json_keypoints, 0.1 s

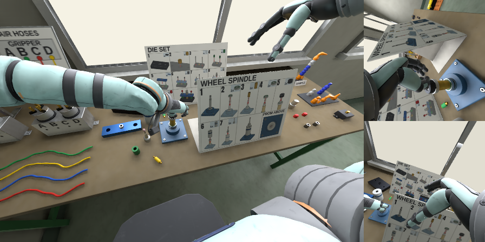R 376 -316 385, 12 46 -88, 97 -26 0, 81, tips 13 -10 103, 18 89 104, 3 90 105. L 442 -125 132, 41 1 -91, -2 100 0, 16, tips 16 -40 97, 22 -68 105, 6 -68 106. Base. Head -19 44. Camera 141 -34 493, 58 -23 -78, -32 -95 4
{"right": {"points": [361.4, -371.1, 491.0, 327.3, -303.2, 385.3, 424.5, -328.9, 385.3], "thumb": [12.7, -10.4, 103.3], "index": [17.8, 89.0, 104.3], "middle": [3.4, 89.6, 105.3]}, "left": {"points": [392.8, -125.6, 241.6, 441.7, -106.9, 132.2, 442.5, -142.5, 132.3], "thumb": [15.5, -39.5, 97.2], "index": [21.7, -67.9, 104.9], "middle": [5.7, -67.8, 105.6]}, "base": [0.0, 0.0, 0.000], "head": [-0.330, 0.764]}

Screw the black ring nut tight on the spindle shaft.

{"right": {"points": [362.8, -368.0, 491.6, 328.4, -300.5, 385.8, 425.7, -326.2, 385.7], "thumb": [12.6, -10.3, 103.3]}, "left": {"points": [397.9, -119.3, 234.2, 445.9, -72.9, 125.0, 448.4, -162.1, 124.6], "thumb": [12.5, 17.5, 99.2], "index": [21.3, -66.9, 105.2], "middle": [5.6, -66.4, 105.5]}}
